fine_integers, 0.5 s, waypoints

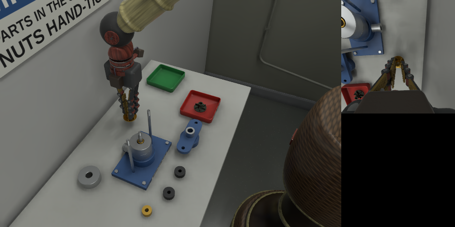R 669 290 64, 1 1 -100, 99 17 1, 15. Camera 229 692 670, 39 -56 -73, -82 -57 0
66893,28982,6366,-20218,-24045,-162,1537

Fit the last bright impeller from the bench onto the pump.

65074,30179,19072,-20205,-24031,-98,1096
